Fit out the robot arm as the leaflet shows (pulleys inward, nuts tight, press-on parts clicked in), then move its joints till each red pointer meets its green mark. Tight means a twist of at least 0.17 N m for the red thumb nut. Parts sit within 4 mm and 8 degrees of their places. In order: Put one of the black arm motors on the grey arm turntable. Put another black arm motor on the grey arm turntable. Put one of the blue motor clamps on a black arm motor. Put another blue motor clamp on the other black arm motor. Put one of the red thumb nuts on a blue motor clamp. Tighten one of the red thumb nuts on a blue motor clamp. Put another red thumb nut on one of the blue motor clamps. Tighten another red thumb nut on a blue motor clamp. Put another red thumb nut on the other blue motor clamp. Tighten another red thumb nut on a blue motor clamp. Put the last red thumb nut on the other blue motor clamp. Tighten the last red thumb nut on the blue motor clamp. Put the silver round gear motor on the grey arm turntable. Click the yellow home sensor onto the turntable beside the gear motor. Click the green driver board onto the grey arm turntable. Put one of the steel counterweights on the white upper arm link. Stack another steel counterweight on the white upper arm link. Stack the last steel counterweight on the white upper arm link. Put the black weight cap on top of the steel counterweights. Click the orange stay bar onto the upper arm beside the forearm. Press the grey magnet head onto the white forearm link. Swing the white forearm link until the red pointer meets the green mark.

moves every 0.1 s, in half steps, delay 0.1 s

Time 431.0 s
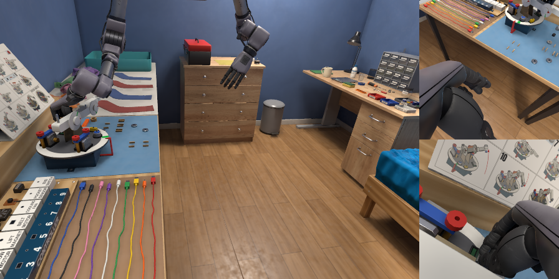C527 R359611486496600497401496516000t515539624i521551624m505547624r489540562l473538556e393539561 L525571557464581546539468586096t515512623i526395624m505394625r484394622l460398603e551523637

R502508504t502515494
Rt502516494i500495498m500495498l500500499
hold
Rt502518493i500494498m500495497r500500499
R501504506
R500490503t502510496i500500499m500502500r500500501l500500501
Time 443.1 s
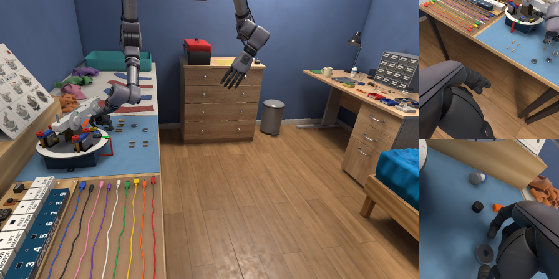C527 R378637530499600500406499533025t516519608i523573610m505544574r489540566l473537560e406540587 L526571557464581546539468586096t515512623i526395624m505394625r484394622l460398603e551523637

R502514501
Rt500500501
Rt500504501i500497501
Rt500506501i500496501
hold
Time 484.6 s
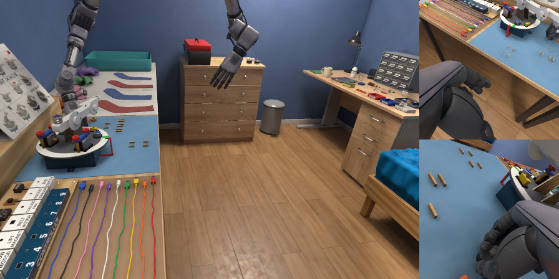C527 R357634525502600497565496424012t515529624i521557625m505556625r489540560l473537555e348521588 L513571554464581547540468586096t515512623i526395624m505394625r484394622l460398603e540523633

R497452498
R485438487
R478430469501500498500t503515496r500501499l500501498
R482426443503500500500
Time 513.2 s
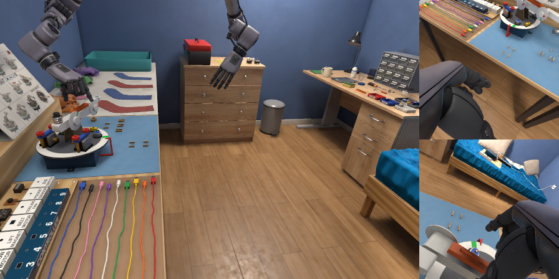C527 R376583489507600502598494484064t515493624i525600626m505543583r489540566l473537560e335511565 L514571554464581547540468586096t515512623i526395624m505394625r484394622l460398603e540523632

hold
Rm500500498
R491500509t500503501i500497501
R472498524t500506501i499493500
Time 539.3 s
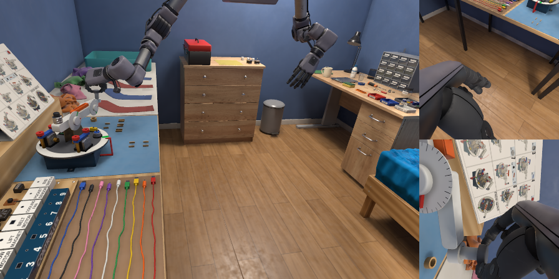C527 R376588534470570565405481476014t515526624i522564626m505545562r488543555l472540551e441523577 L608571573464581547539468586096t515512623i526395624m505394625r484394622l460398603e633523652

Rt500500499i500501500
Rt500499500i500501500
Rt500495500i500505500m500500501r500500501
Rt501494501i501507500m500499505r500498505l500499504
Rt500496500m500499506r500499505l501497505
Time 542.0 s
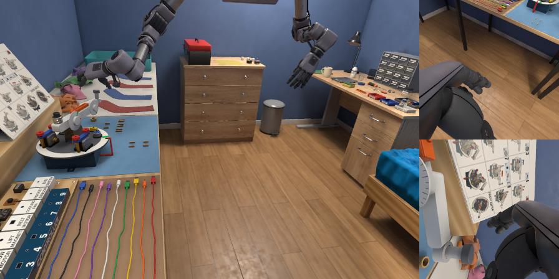C527 R376582534470570565405482476096t515488623i526605625m505605625r489540566l473538559e437519581 L608571573464581547539468586096t515512623i526395624m505394625r484394622l460398603e633523652

R527504490522478494500i500495501
R541508485536464489500t500504501i500497500m500499500
R540508483546454489500t500506501m500499500r500500499
R535508486549450491500t501500500i500505499m500499500r500500501
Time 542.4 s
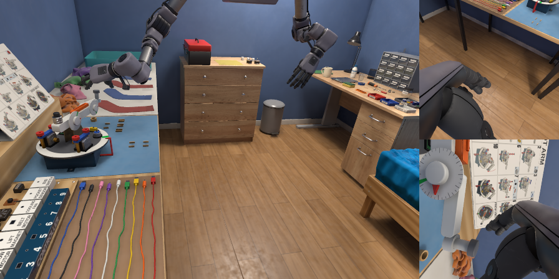C527 R381583532460558571411493455092t515493625i525597627m505602625r489540566l473538559e440522582 L608571573464581547539468586096t515512623i526395624m505394625r484394622l460398603e633523652

R528506493549448491500i500503499m500497500r500500501
R522508501549446491500t500503500i500503499r500500499
R518512509548448493500t500500499i500502499m500499500r500500499
R519518514549448494500t500499500i500500499
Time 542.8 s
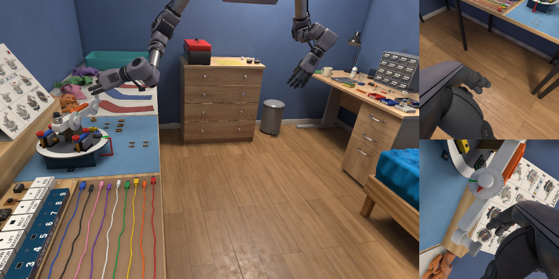C527 R386583531434535567436521426089t515496625i525601626m505600625r489540566l473538559e444525588 L608571573464581547539468586096t515512623i526395624m505394625r484394622l460398603e633523652

R520526517550446497500i500499500r500500501
R514530515550448500500t500499500
R507534508549450501500
R498536499549450504500
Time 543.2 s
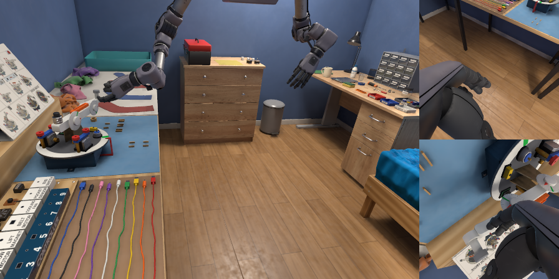C527 R389588533414516548465549420092t515493625i525600625m505600625r489540566l473538559e447526597 L608571573464581547539468586096t515512623i526395624m505394625r484394622l460398603e633523652

R492538491550450510500
R488532489543456512500
R490524487530468510500
R493516490517480508500
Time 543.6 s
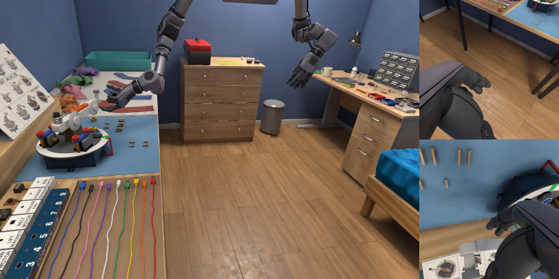C527 R387595530401496513488576436091t515494624i525600626m505600625r489540566l473538559e450528599 L608571573464581547539468586096t515512623i526395624m505394625r484394622l460398603e633523652

hold
R500500500501498498500
hold
R499500502500500500500
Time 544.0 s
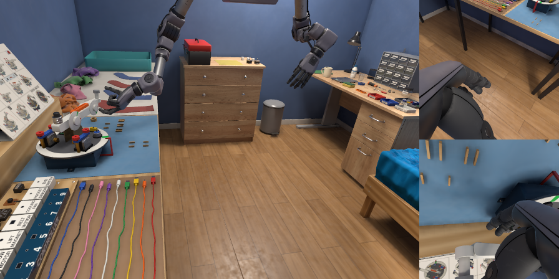C527 R386596529400494507491579440091t515494624i525600626m505600625r489540566l473538559e450528598 L608571573464581547539468586096t515512623i526395624m505394625r484394622l460398603e633523652

R489500502
R469498505497500500500
R456498505
R456498505
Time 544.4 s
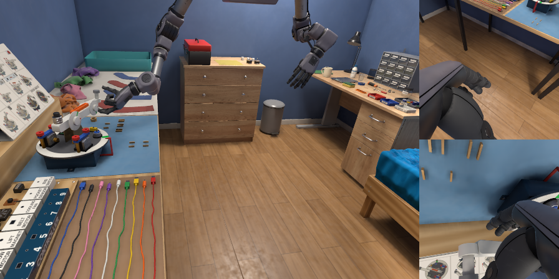C527 R382596529400493507490578439091t515494624i525600626m505600625r489540566l473538559e449527597 L608571573464581547539468586096t515512623i526395624m505394625r484394622l460398603e633523652

R469500505t500503500i500497500m500496500
R485500504t500505500i500496500m500495500
R497500500i500496500m500495500
R500500500t500504500i500496500m500495500
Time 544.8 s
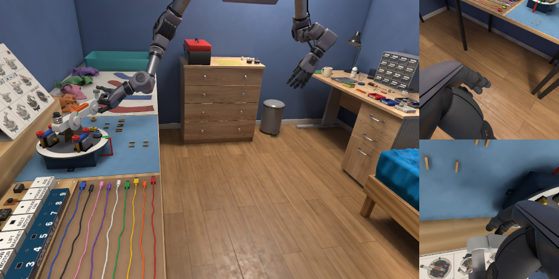C527 R376596530400493507490578439085t515497625i525597626m505597625r489540566l473538559e446526596 L608571573464581547539468586096t515512623i526395624m505394625r484394622l460398603e633523652

Rt500504500i500496500m500499500
Rt500505500m500501500
Rt500499500i500496500
Ri500496500
Rt500498500
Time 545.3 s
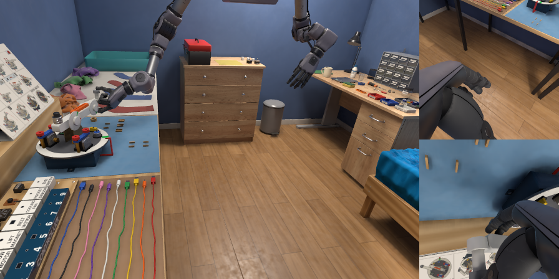C527 R376596530400493507491578439079t515500624i525591626m505597625r489540566l473538559e446526596 L608571573464581547539468586096t515512623i526395624m505394625r484394622l460398603e633523652

Ri500496500
R498502499i500496500
Ri500496500
R500504500i500496500
Ri500496500
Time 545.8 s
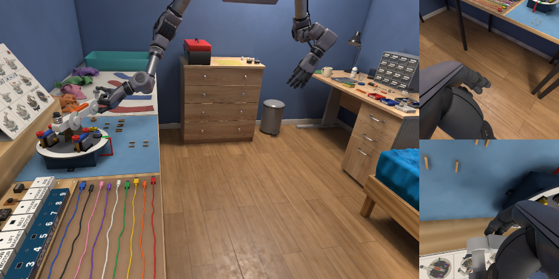C527 R376596530400493507491578439077t515499624i524586626m505597625r489540566l473538559e446526596 L608571573464581547539468586096t515512623i526395624m505394625r484394622l460398603e633523652

R500504500i500496500
R500504500i500495500
R501504498i500495500
R501504498i500495500
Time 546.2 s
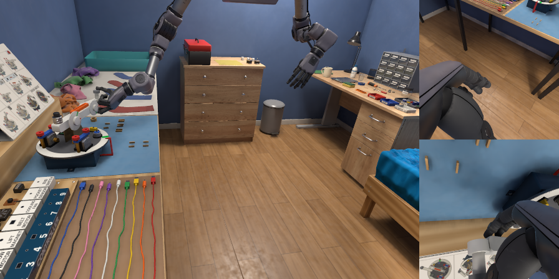C527 R376597530400493507490578439076t515497624i524581626m505597625r489540566l473538559e447526595 L608571573464581547539468586096t515512623i526395624m505394625r484394622l460398603e633523652

R500504500i500495499
R500504500i500499500m500499500
R500504500t501514501i500496499m500494500r500500499l500500499
R501504498t502529501i499490499m500487500r500500497l500500498
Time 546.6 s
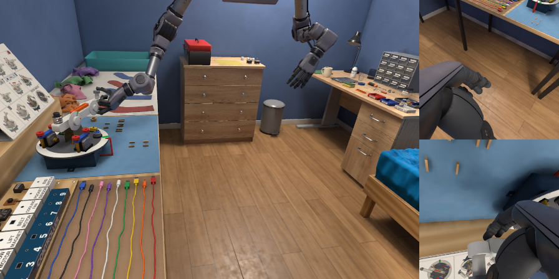C527 R376598530400493507490578439076t514496624i523576625m505597625r489540566l473538559e447527594 L608571573464581547539468586096t515512623i526395624m505394625r484394622l460398603e633523652

R501504498t502541497i499483496m500481498l500500497
R501506498t503540495i499483496m500484498r500500497
Rt504539492i498477494m500485497r500500497l500500498
Rt504536490i498476493m500483496r500500497l500500498
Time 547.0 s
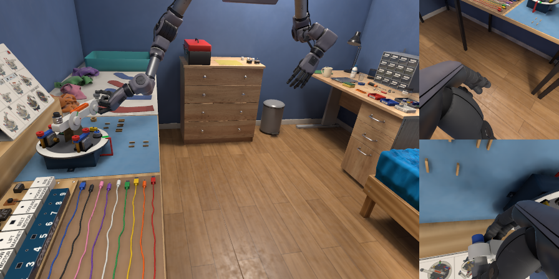C527 R376599530400493507490579439049t514513625i523570624m505582624r489540563l473538556e448527594 L608571573464581547539468586096t515512623i526395624m505394625r484394622l460398603e633523652

Rt504533489i498471492m500479495r500500497l500500498
Rt504534489i498472491r500500497l500500498
Rt505535488m500481495l500501498
Rr500501497l500501498
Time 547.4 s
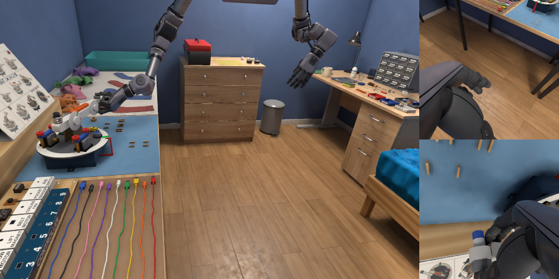C527 R376600530400494507491579439038t513518625i522564625m505577624r489540559l473538554e448527594 L608571573464581547539468586096t515512623i526395624m505394625r484394622l460398603e633523652

Rt507537487l500501498
R501496496496500502500i498476491
R504496495490500503500r500501499l500501499
R502496494485500504500
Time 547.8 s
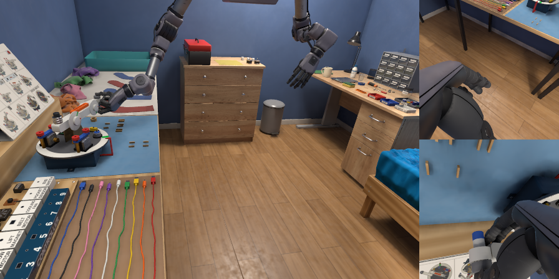C527 R376600530400494507491579439037t512518624i522563625m505577624r488541557l473539552e448527594 L608571573464581547539468586096t515512623i526395624m505394625r484394622l460398603e633523652

R496496495482500504500
hold
R496494495492500504500t511539488i498478491m500483495r500501500l500501499
R496492495500500503500
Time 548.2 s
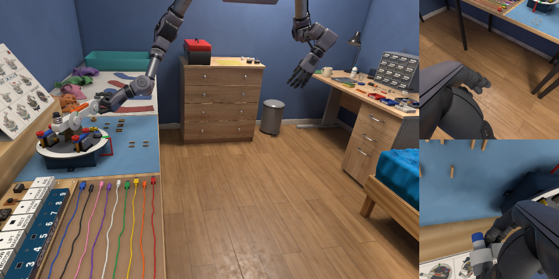C527 R377600530400494507490573433038t509516624i522562625m505577624r488542556l472539551e448527594 L608571573464581547539468586096t515512623i526395624m505394625r484394622l460398603e633523652

R498492493513500500500
R498494496514500498500t512539487
R498494496
hold
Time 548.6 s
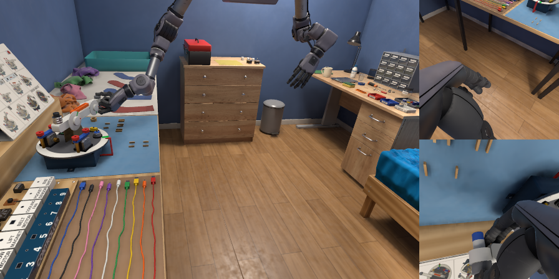C527 R377600530400494507491578438037t512516624i522562625m505576624r488543556l472540550e448527594 L608571573464581547539468586096t515512623i526395624m505394625r484394622l460398603e633523652

R498496496498500503500
hold
hold
Rt505521496i499488496m500492498
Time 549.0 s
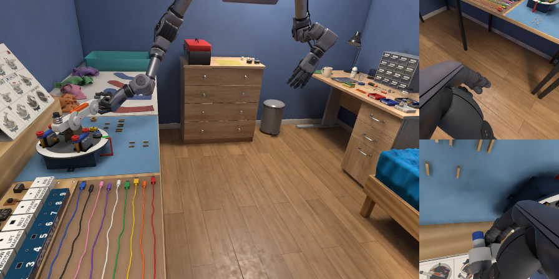C527 R377600530400494506491579439038t513516624i522562625m505576624r488543556l472540550e448527593 L608571573464581547539468586096t515512623i526395624m505394625r484394622l460398603e633523652

Rt499500500i500499500m500499500
Rt500499500i500501500m500501500
hold
Rt501500500i500501500m500501500
hold
Rt501496500i500505500m500504500
Rt501496499i501513499m500509500r500498504l500499504
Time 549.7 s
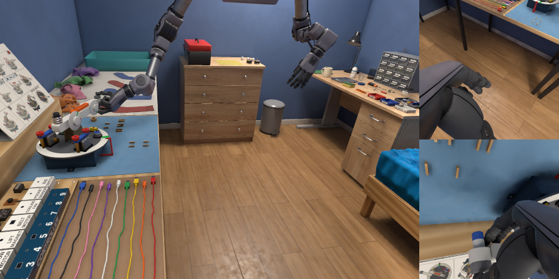C527 R377600530400494507491579439043t513513624i522565626m505578625r488543556l472540550e448527594 L608571573464581547539468586096t515512623i526395624m505394625r484394622l460398603e633523652

Rt502494500i502521499m500514500r500499505l500499505
Rt501498500i502518499m500509500r500499505l500499505
Ri501508500m500503500r500499506l500499504
Rt500502500i500500501m500498500l500499504
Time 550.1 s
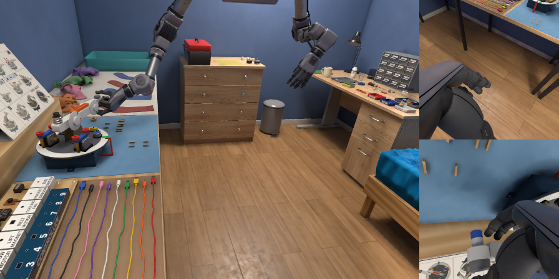C527 R376599529400493507491578438065t515508624i524586625m505591625r488541561l473539555e448527593 L608571573464581547539468586096t515512623i526395624m505394625r484394622l460398603e633523652

Rm500497500r500499504l500499503
Ri500498500m500497500l500499502
Rm500497500
Rm500497500
Rm500497500
Rt500504500i500497500
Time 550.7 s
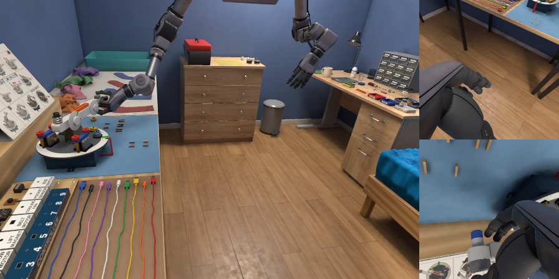C527 R376599530400493507491578438060t515510624i524583625m505586625r489540566l473538559e448527593 L608571573464581547539468586096t515512623i526395624m505394625r484394622l460398603e633523652

R501498498503502500500t500505500i500495500m500495500
Rt500505500
Rt500504500i500495500m500495500
Rt500504500i500495500m500495500
Ri500495500m500501500
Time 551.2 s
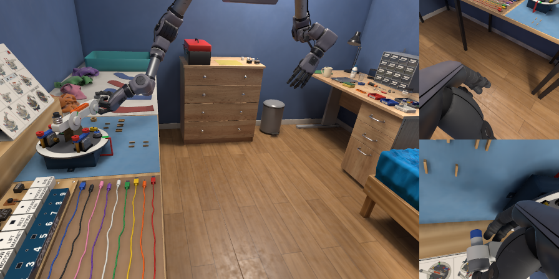C527 R376599529400493507490579439050t515515624i523579625m505581625r489540566l473538559e448527593 L608571573464581547539468586096t515512623i526395624m505394625r484394622l460398603e633523652

Rt500499500i500495500m500501500
Ri500495500
Ri500495500
Ri500495500
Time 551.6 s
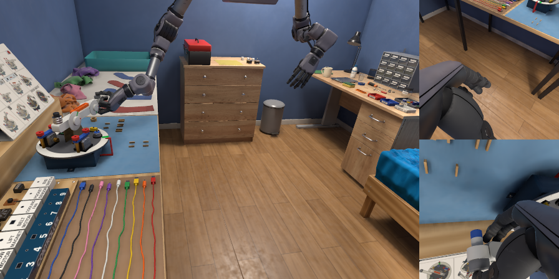C527 R376599529400493507490579439047t515515624i523572625m505581625r489540566l473538559e448527593 L608571573464581547539468586096t515512623i526395624m505394625r484394622l460398603e633523652

Ri500495500
Rt501504500i500498500m500498500
Rt501517498i499493498m500492499r500500498l500500499
Rt503530493i499486496m500486497r500500497l500500497
Rt504539487i498481493m500482494r500500497
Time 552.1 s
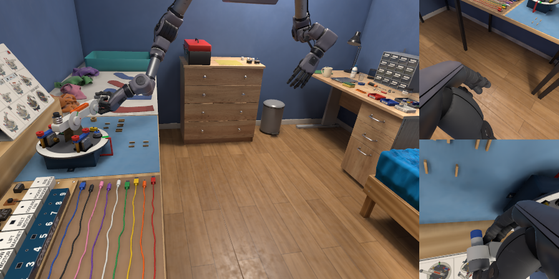C527 R376599529400493507490579440041t514518624i522568625m505579625r489540565l473538559e448527593 L608571573464581547539468586096t515512623i526395624m505394625r484394622l460398603e633523652

Rt505537488m500482495r500500497
Rt506538487i498479493m500480494r500500497l500500498
Rr500500497l500500498
Rr500500497l500500498
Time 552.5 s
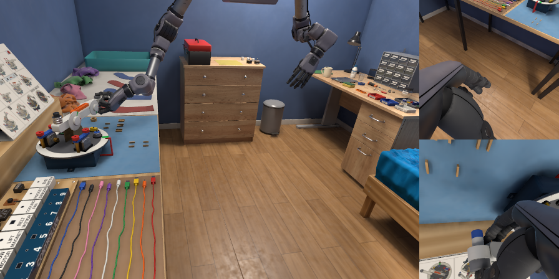C527 R376599530400494507490579440038t513520624i522567625m505578625r489540562l473538556e448527593 L608571573464581547539468586096t515512623i526395624m505394625r484394622l460398603e633523652

Rt507538486r500501497l500501498
Rr500501497l500501498
Rl500501498
Ri498479493r500501498l500501498
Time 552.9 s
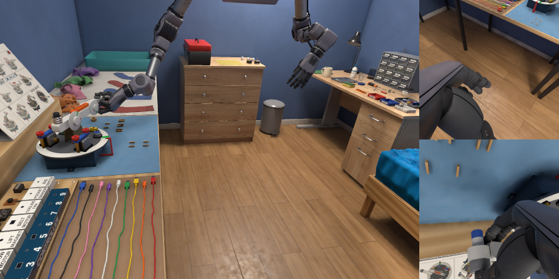C527 R376599530400494507490579440037t513520624i522567625m505578625r488541557l473539553e448527593 L608571573464581547539468586096t515512623i526395624m505394625r484394622l460398603e633523652

Rr500501499
Rt508538487r500501499l500501499
Rt508538486r500501499l500501499
hold
Rr500501500
hold
hold
hold
hold
Rt508538486
hold
hold
hold
Rt508539486
Rt509539486
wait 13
Rt509539486
hold
hold
R504498498497502500500
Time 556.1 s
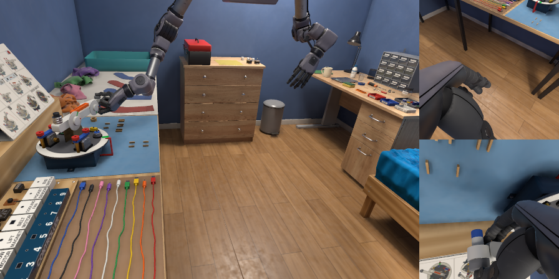C527 R376599529400494507490580440038t514520624i522567625m505578625r488543556l472540551e448528593 L608571573464581547539468586096t515512623i526395624m505394625r484394622l460398603e633523652

R521498496497510500500m500481495
R539498491497518500500
R548498489497522500500i498478492m500480494
R547496487497522500500
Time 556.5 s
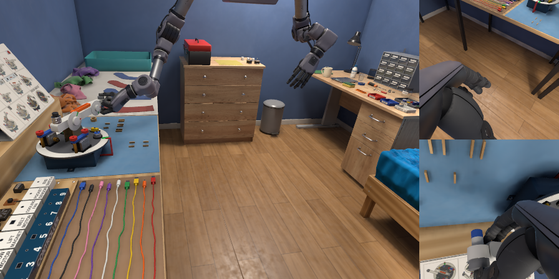C527 R382599529402494517485580442038t514520624i522567626m505578625r488543556l472540551e451529591 L608571573464581547539468586096t515512623i526395624m505394625r484394622l460398603e633523652

R528478489506514499500
R508454493518506496500
R494430491529502491500
R494412485536500489500t508538486
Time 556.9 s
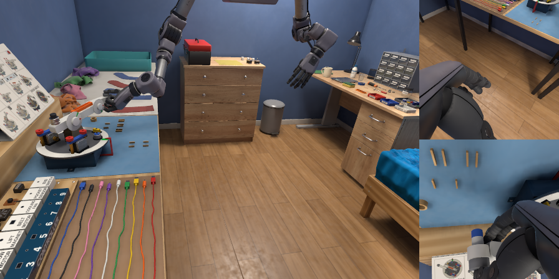C527 R387595528403495525482584449038t515520624i522567625m505578625r488543556l472540551e453531590 L608571573464581547539468586096t515512623i526395624m505394625r484394622l460398603e633523652

R492410477537500487500
R488410469540500487500
R486410462540500487500
R483412455540500487500
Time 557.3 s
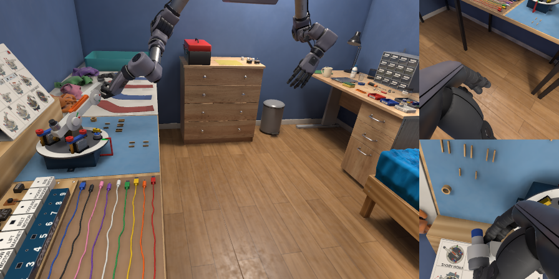C527 R385575523403498523494598481038t515520624i522568626m505578625r488543556l472540551e443524588 L608571573464581547539468586096t515512623i526395624m505394625r484394622l460398603e633523652

R481420448540500487500
R479426444537502487500
R481440448530502490500
R485456456520500493500
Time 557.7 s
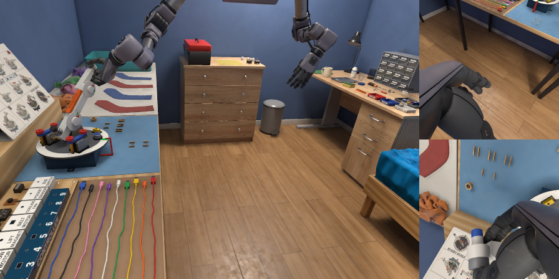C527 R382559513403502523505599512038t515520624i522568625m505578625r488543556l472540551e439520574 L608571573464581547539468586096t515512623i526395624m505394625r484394622l460398603e633523652

R492476474499498502500
R497490488478500509500
R500502497469500512500
R500508500463498513500i498479493
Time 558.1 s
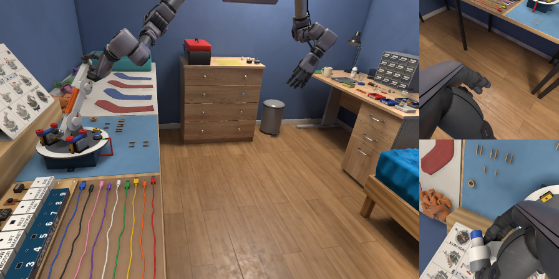C527 R381555510403501524504599511038t511520624i522567625m505580625r488543556l472540551e439519568 L608571573464581547539468586096t515512623i526395624m505394625r484394622l460398603e633523652

R502514507460498513500t514540485i498481493
R504518508458498516500t516541485
R502520507458498516500
R504522505456498515500t517541485
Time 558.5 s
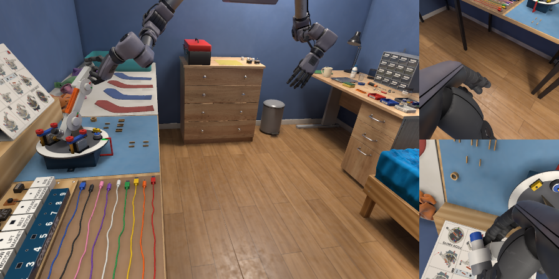C527 R382559513403499523496599487039t509519624i522565625m505579625r488543556l472540551e436518577 L608571573464581547539468586096t515512623i526395624m505394625r484394622l460398603e633523652

R502522504458500516500
R502522501461500516500t517541485
R502522501462498514500m499479494
R502524501462498514500t517541485m499479494
